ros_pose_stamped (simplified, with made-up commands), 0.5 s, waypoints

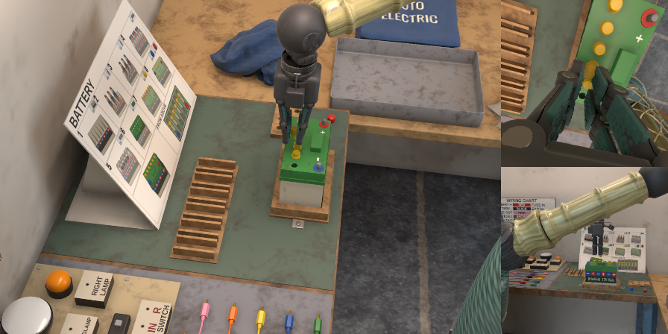R 631 -235 180, 0 -1 -100, -91 -42 0, 12. Camera 124 715 1133, 38 -60 -70, -83 -55 2
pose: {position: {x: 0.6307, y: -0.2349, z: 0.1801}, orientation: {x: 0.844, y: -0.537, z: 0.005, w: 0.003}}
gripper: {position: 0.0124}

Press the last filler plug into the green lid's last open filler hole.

pose: {position: {x: 0.5981, y: -0.1888, z: 0.1663}, orientation: {x: 0.844, y: -0.537, z: 0.000, w: 0.002}}
gripper: {position: 0.0000}
